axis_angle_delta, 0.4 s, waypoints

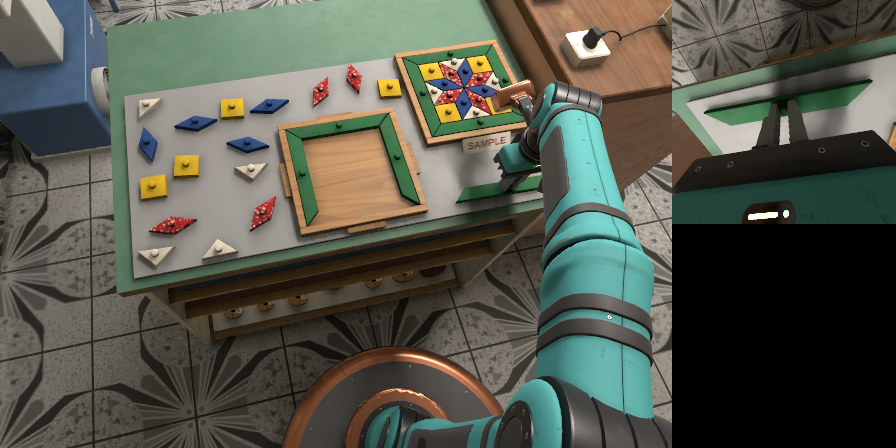R 503 -291 34, 0 0 -100, -1 100 0, 12. Base. Camera 147 191 815, 39 -14 -91, -22 -97 5

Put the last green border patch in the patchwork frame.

position: 0.0 0.7 3.9; rotation: -0.78 -0.63 0.00 0.1; gripper: 0.0
base: 0.0 0.0 0.0
